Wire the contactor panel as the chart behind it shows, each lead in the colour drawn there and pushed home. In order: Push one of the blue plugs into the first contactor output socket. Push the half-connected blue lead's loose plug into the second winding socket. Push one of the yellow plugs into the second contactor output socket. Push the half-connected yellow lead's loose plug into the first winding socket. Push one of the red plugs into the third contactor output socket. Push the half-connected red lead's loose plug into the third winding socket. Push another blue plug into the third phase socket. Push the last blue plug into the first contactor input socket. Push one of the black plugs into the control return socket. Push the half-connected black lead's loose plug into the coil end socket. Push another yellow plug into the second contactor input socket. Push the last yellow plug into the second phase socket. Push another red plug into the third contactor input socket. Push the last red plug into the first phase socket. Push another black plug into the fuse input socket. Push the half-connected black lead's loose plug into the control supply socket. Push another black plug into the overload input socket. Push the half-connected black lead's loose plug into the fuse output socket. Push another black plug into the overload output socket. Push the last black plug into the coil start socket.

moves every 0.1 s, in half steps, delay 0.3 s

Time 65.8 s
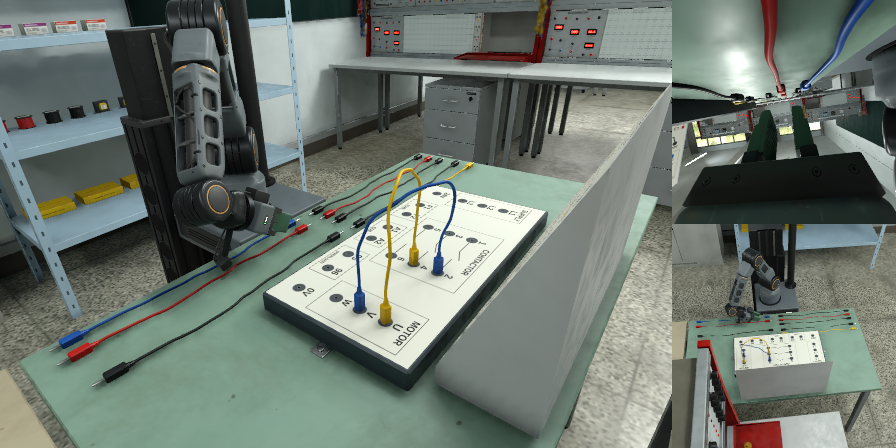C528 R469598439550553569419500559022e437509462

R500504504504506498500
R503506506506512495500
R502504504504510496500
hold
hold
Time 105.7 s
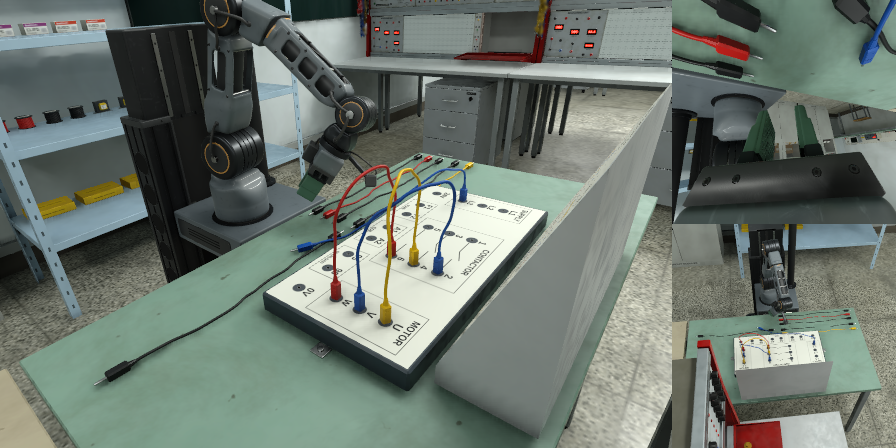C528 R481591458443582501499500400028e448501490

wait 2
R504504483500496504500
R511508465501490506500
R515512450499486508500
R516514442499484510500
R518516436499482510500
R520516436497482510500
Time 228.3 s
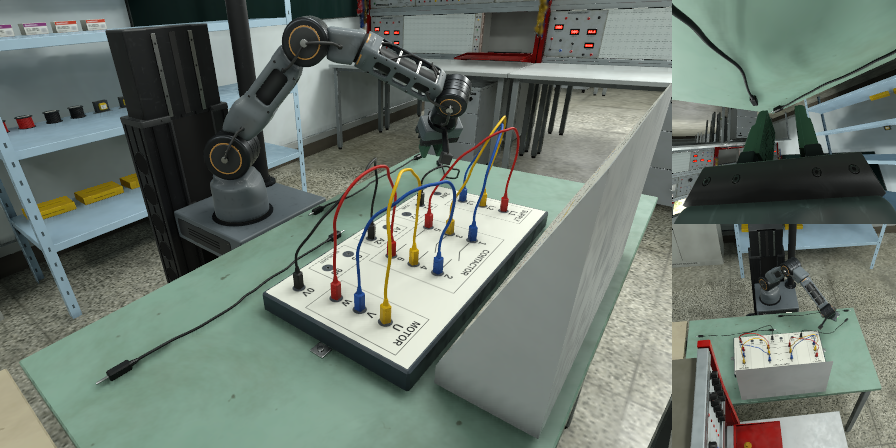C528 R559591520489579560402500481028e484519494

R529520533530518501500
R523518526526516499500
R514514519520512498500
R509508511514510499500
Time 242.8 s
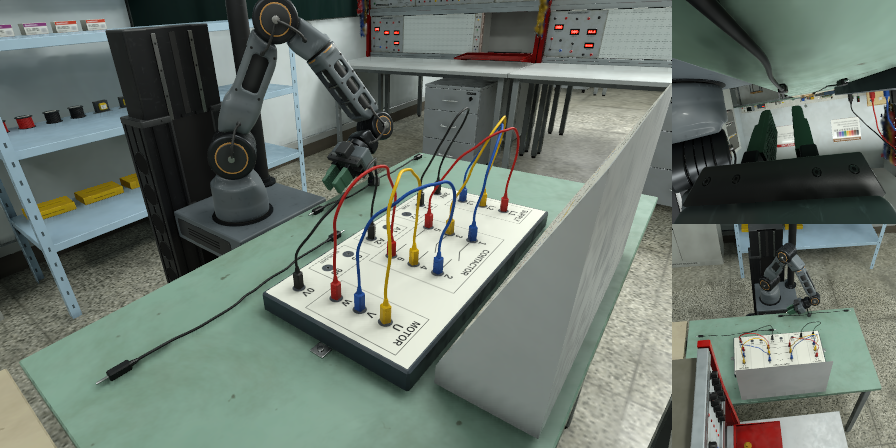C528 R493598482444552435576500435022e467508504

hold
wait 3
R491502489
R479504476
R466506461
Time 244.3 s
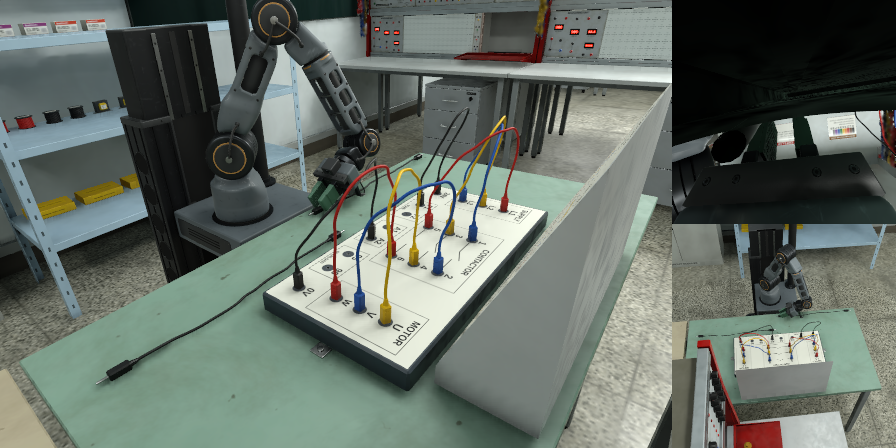C528 R485605472444550434577500436022e468508501

hold
hold
hold
hold
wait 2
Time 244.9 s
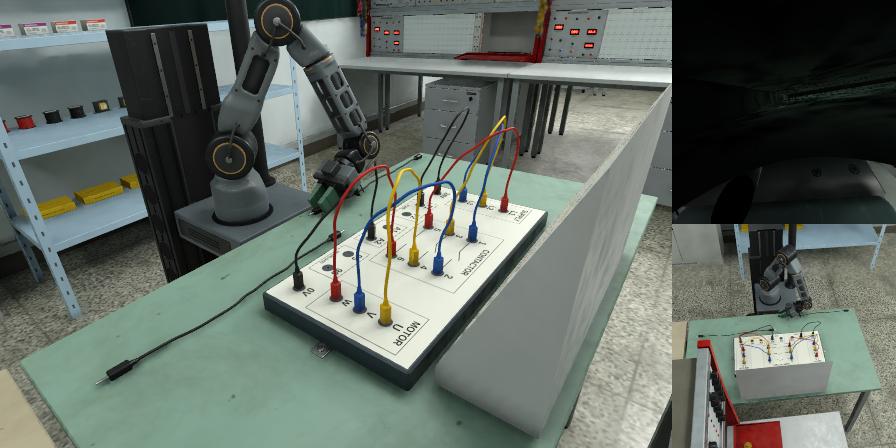C528 R485606473444550433577500436022e469508501

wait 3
R500492498
R500484498502500498500
R500474498506504495500
R500468498509510491500
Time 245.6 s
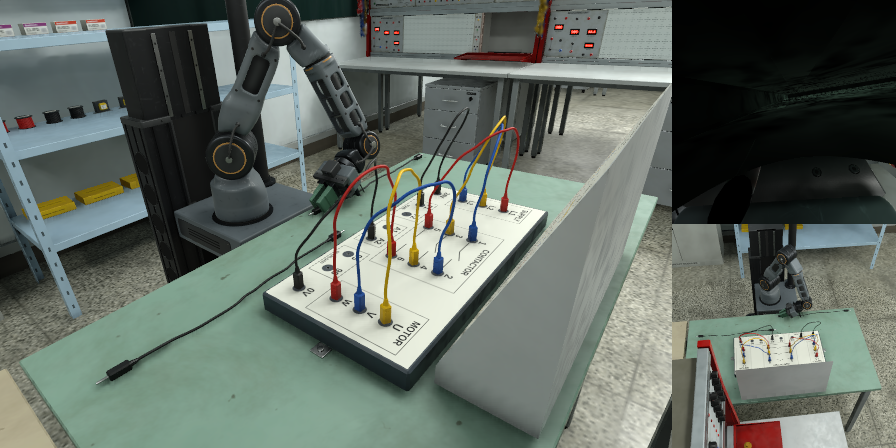C528 R485606473444550433577500436012e469508501

R499470494513514487500
R501474488517518484500
R502478484518522482500
R502480480518524480500
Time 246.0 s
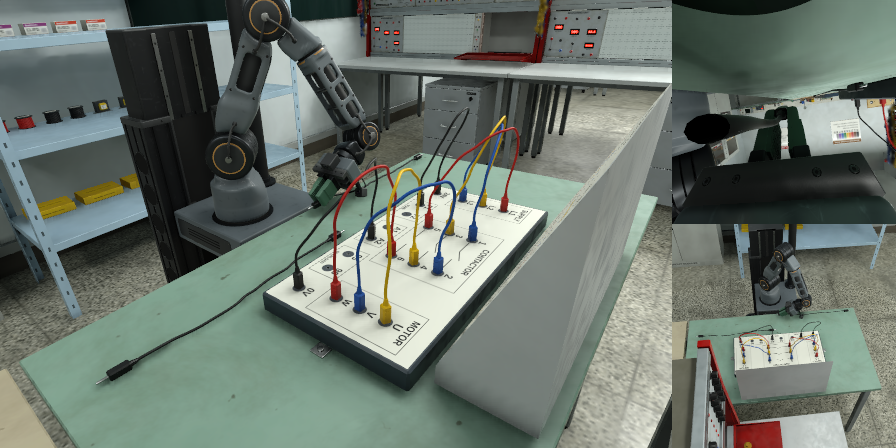C528 R485602472444553436575500434012e462505500

R502482476516524478500
R503484472516524476500
R505486467516524476500
R505488465514524477500
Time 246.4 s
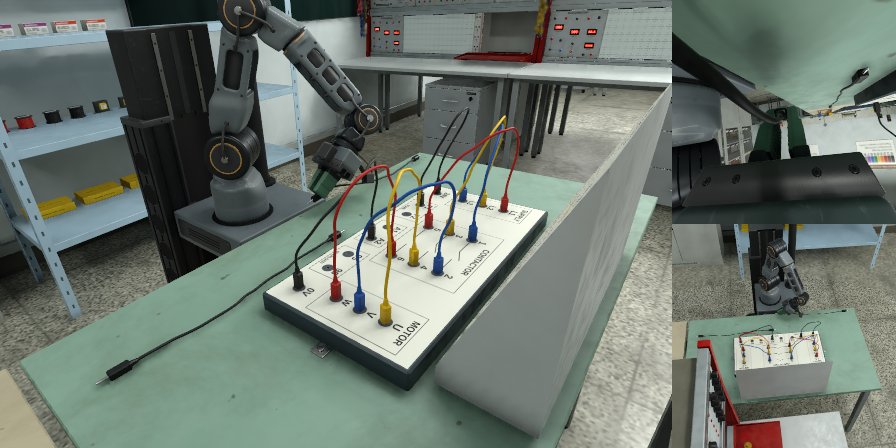C528 R485596469444568453565500424012e452502496

R506490463512524475500
R508490461512524475500
R506492457510524475500
R508494455507524473500
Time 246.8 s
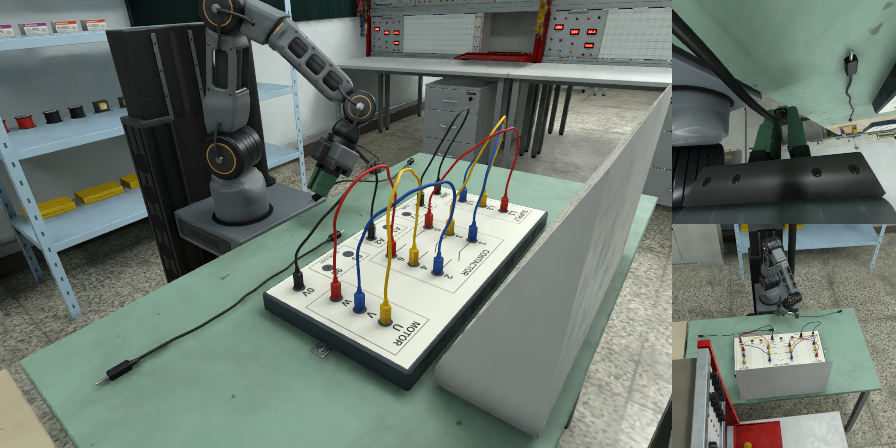C528 R486592462451584474547500412012e445501495

R508494455507524473500
R510492455505524473500
R510494455505524473500
R511496453503524472500
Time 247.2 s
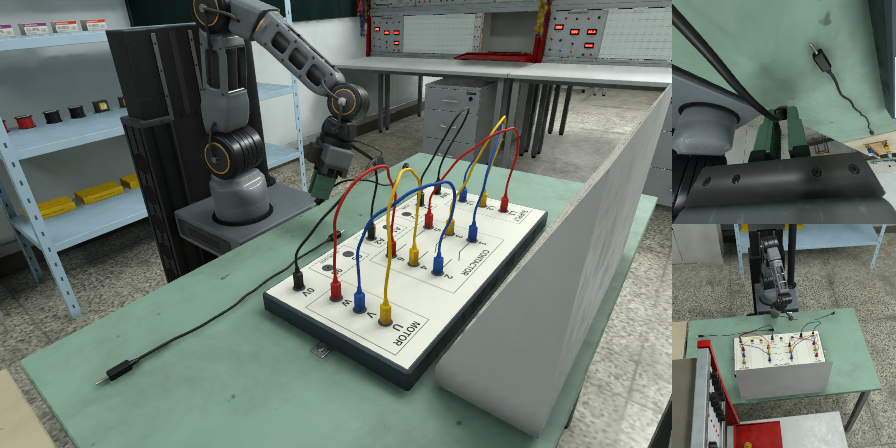C528 R488591453464592488532500405012e441500494

R511496453501524472500
R511496453501524472500
R511498453499524472500
R511498453499526474500
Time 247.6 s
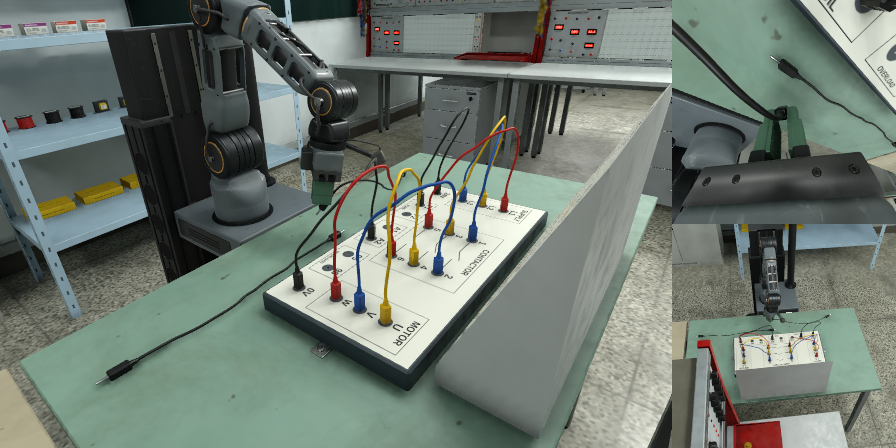C528 R490589443483598498513500401012e441500492

R512498455497526472500
R514498454495524472500
R514498456493524473500
R514498458493524473500
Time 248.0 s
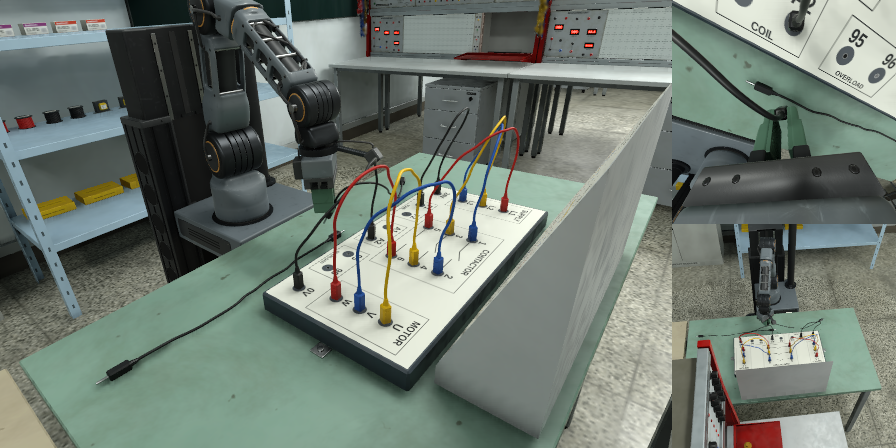C528 R493589431506600500492500400012e441501490

R514500462493526475500
R515500464491526475500
R515500466490524477500
R515502472490520479500
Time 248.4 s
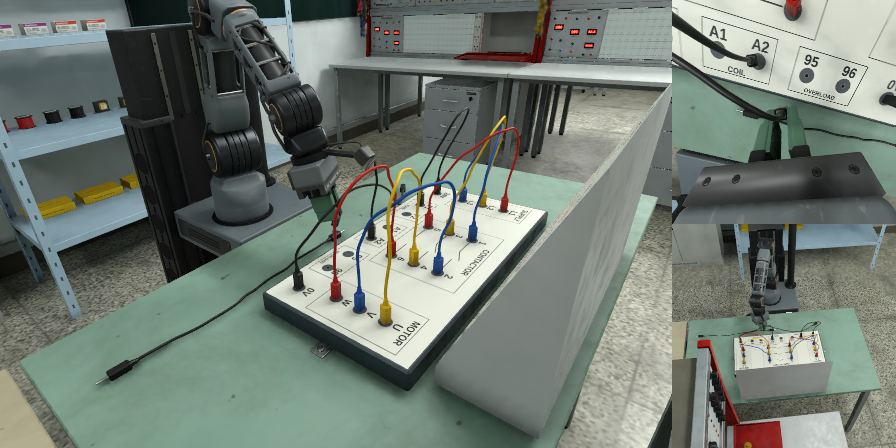C528 R495588422524597494475500403012e440501488

R514504480492516483500
R509504485493512489500
R503502492495508494500
hold
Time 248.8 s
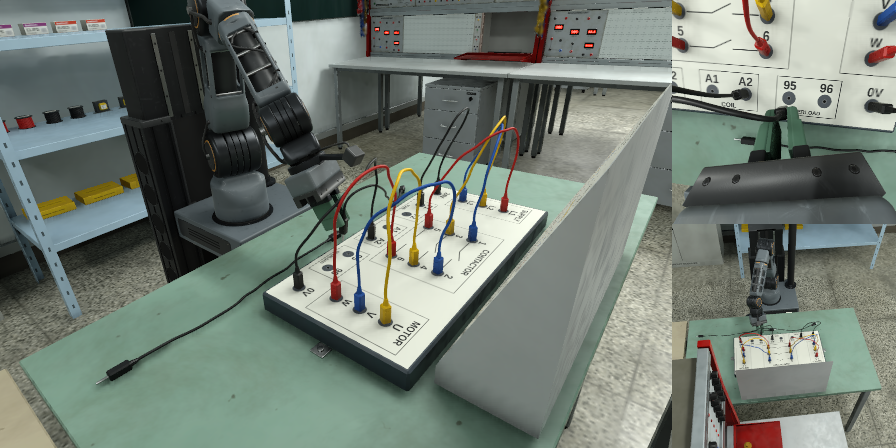C528 R499589414541589480456500410012e441501487

hold
hold
hold
hold
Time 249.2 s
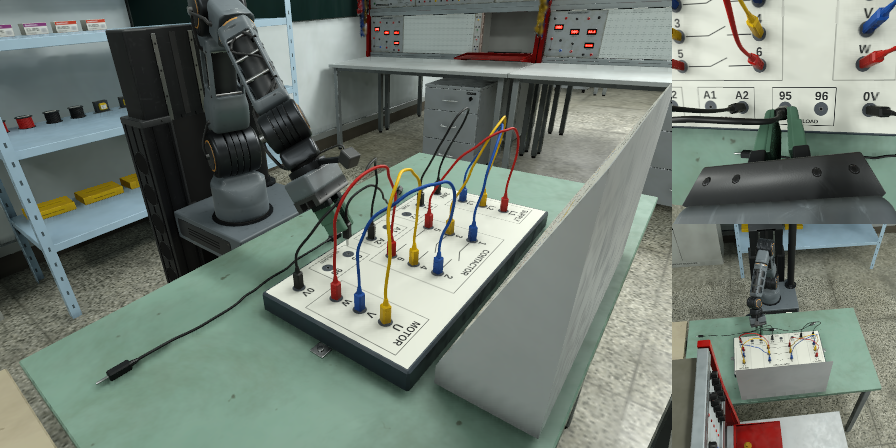C528 R500589412544586475450500413012e441501486

hold
R500510500
R500520500
R500522500
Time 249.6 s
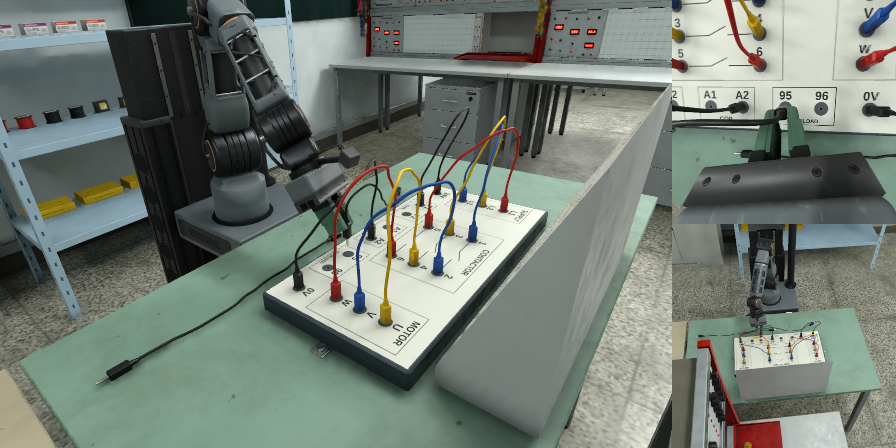C528 R500589412544586475451500413012e441501486

R500518502
R500516500
R500514500
R500508500
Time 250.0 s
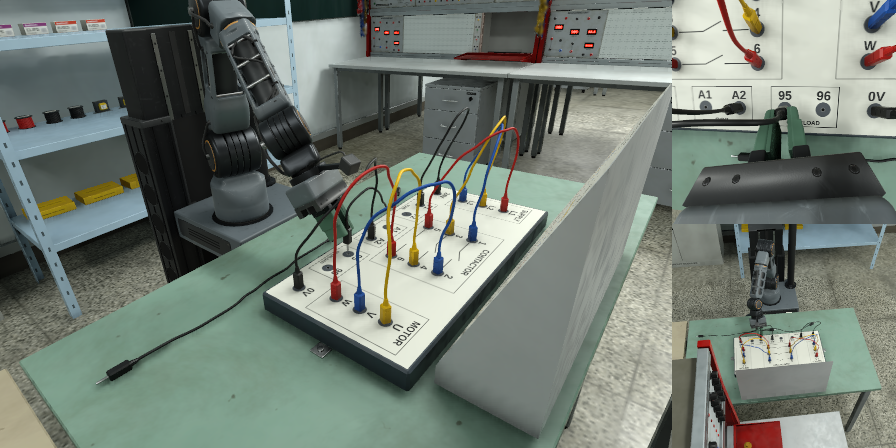C528 R500592412544586475451500413012e442501485

hold
hold
R500518500
R500532500
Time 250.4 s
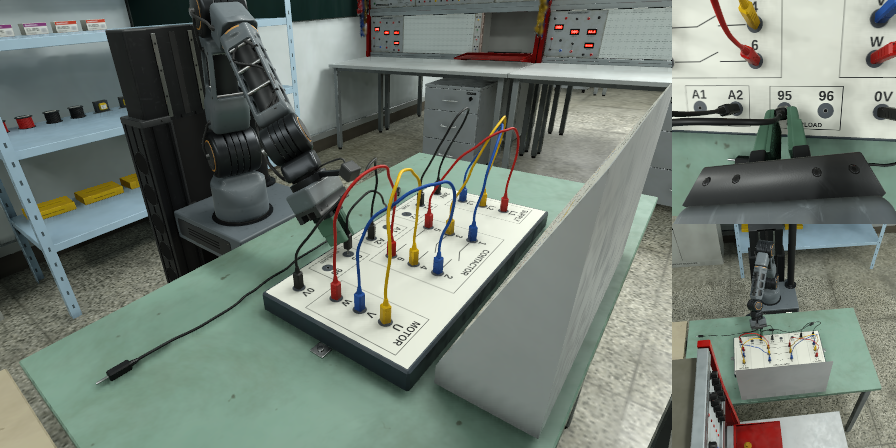C528 R500595412545586474451500413012e442502483

R500538500
R500542500
R500536500504500504500
hold
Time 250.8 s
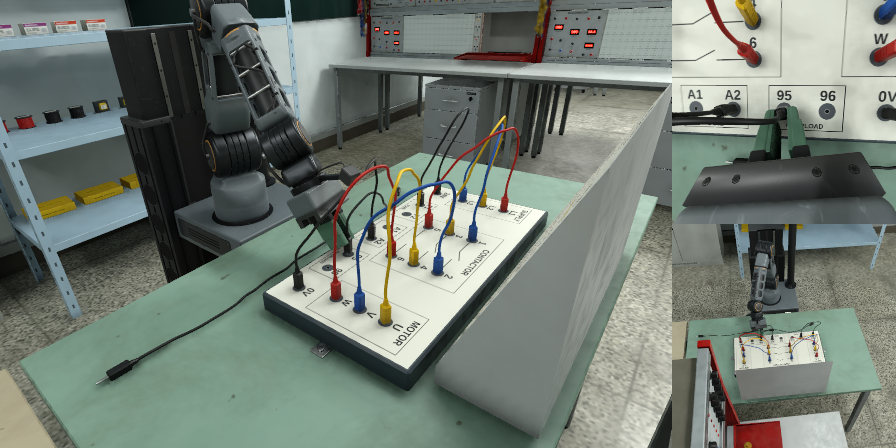C528 R500597412545585474451500413012e443502482

R498518502
R498502502
R500496502
R500492500
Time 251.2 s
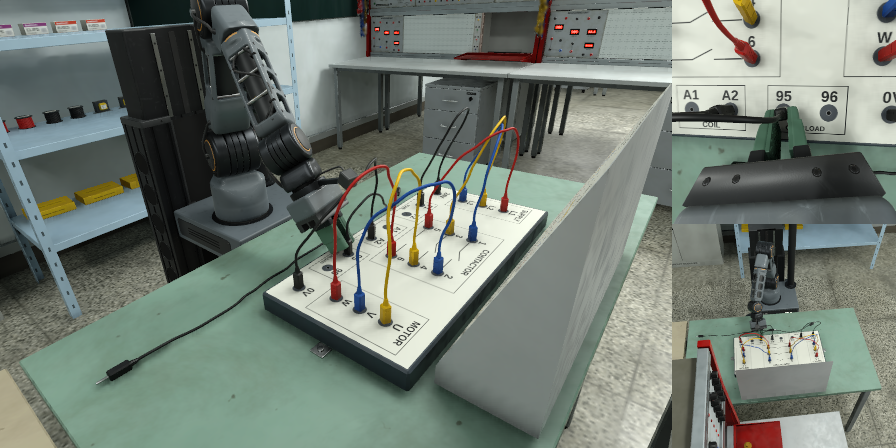C528 R501598412547584473451500413012e444502481

hold
hold
R500500500500500500500
hold
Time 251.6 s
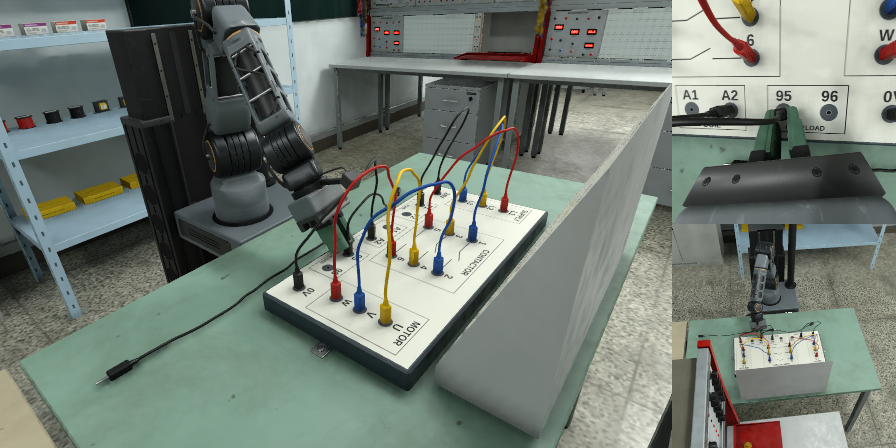C528 R501598412544586475450500413012e444502482

hold
hold
R498500500500500500510
hold
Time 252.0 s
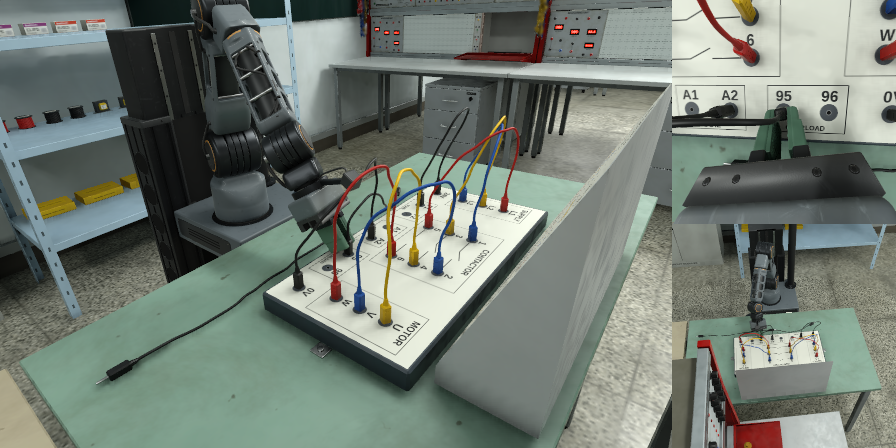C528 R501598412544586475451500413012e444502481

hold
hold
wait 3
R496492504
R493480507
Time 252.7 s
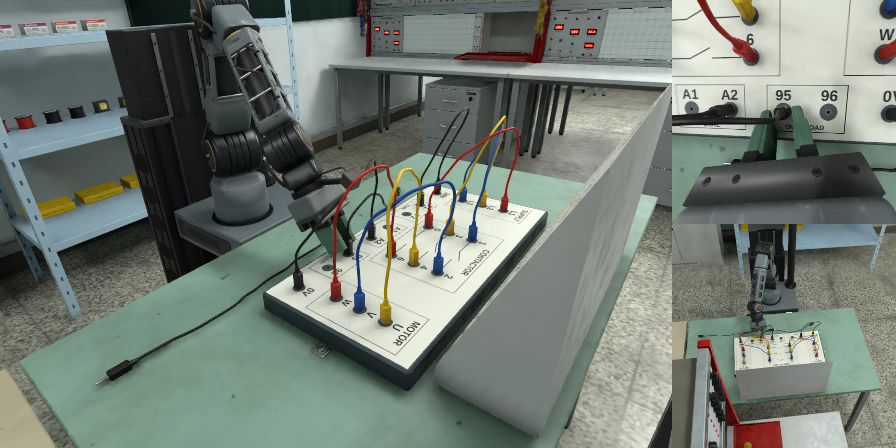C528 R500598412544586475451500413022e444502481

R485472512502504504500
R480468516505508508500
R480462524509514513500
R483458530512518519506
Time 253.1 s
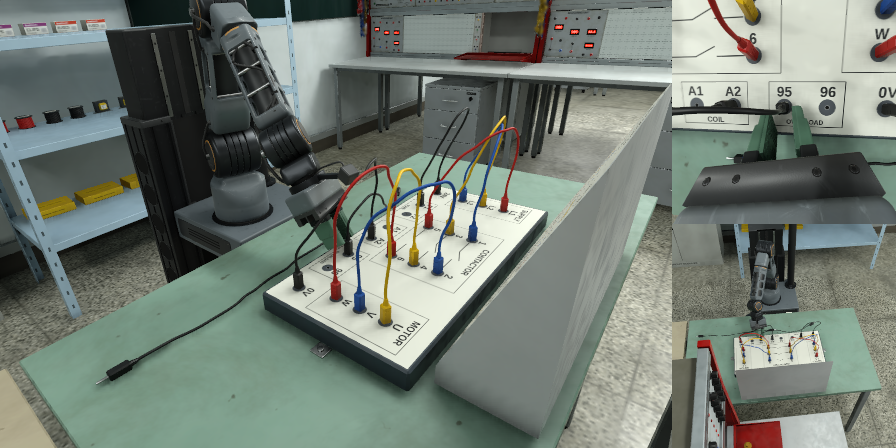C528 R499595413543587475450500413022e442502483

R489456535514522521500
R494454543518526520500
R501454546518526520500
R507456550520526520500
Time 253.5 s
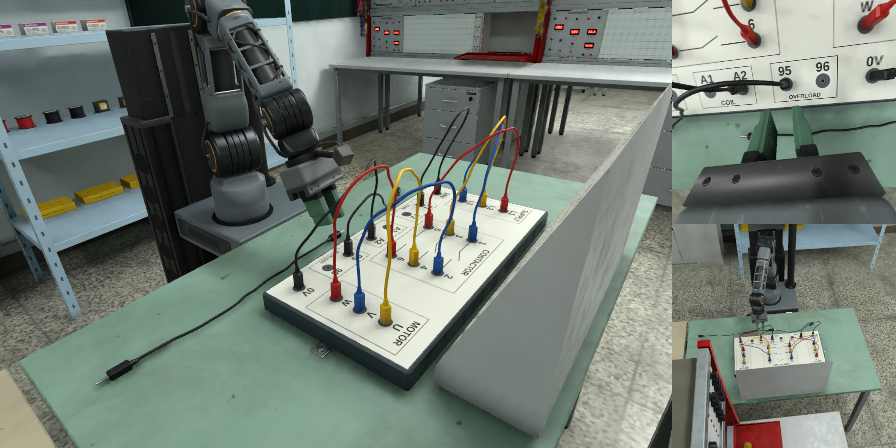C528 R495588418533592477442500418022e438500491

R516460555522526518500
R522466558522526518500
R526476562522526516500
R528484563524526516500
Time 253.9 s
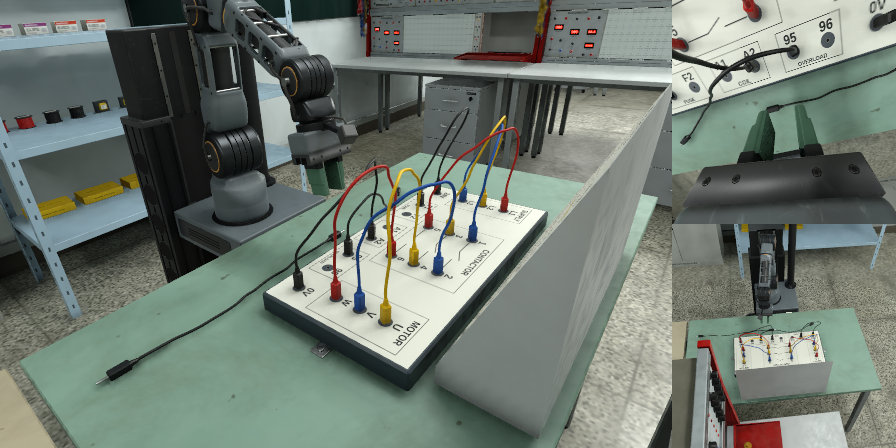C528 R495576429512598487426500433028e436500496

R533490567525526514500
R535498567527526511500
R537506567527526511500
R539514566527526509500
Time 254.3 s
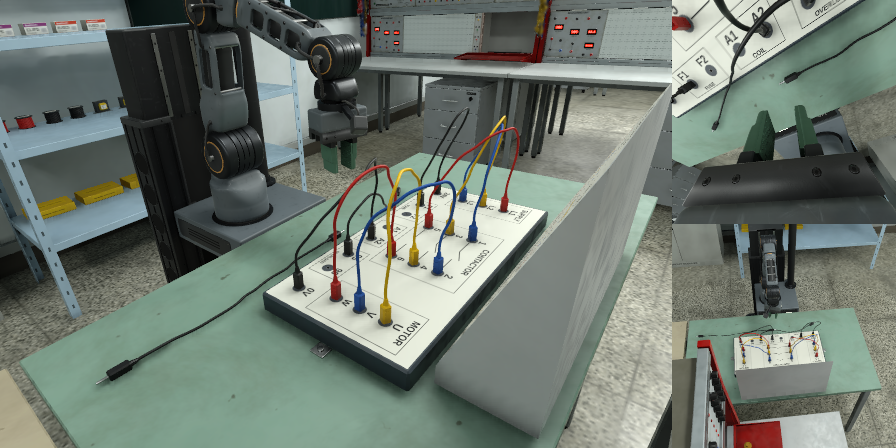C528 R500572441500600500415500447028e438500495

R539520566527526507500
R539526564527526507500
R538532558529526505500
R538536555528526503500
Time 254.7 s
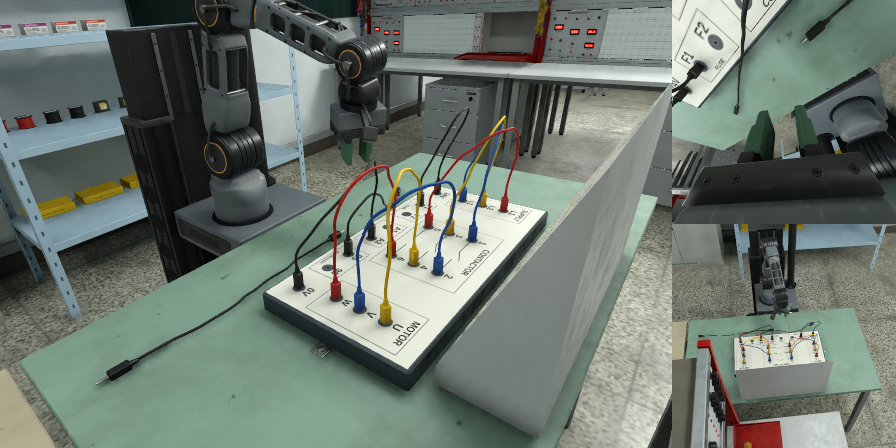C528 R509573458492597522405500468028e443501492

R535540553528526501500
R535544549528526501500
R534544543528528499500
R534544541528528499500
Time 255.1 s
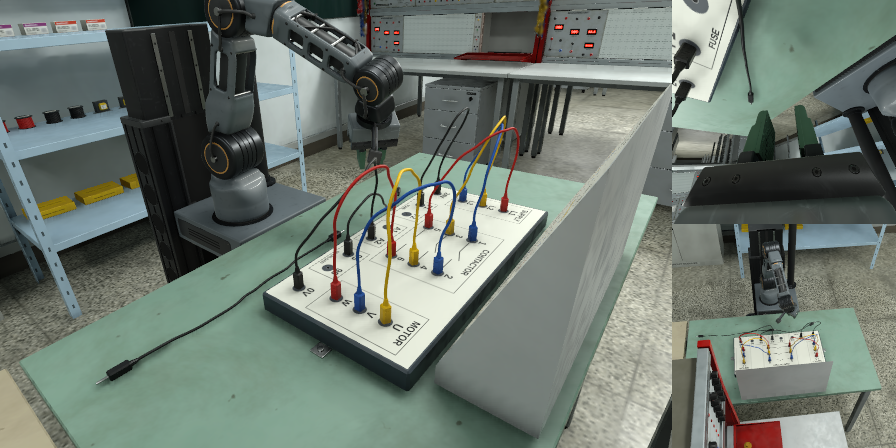C528 R517580471494590543401500487028e450502488

R532542537528526497500
R531540531528526495500
R528536523527524493500
R528532519523522494500
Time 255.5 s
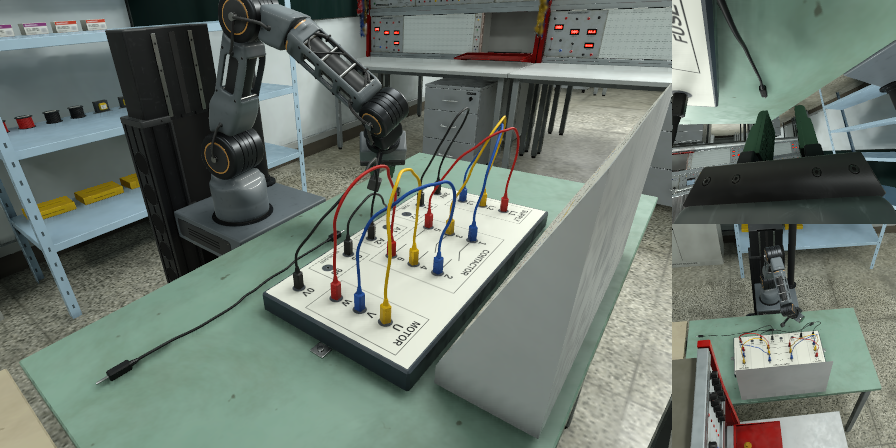C528 R524590480504579561400500507028e458505485

R523526514519518494500
R517518508516514494500
R508510503
R502502502502502500500
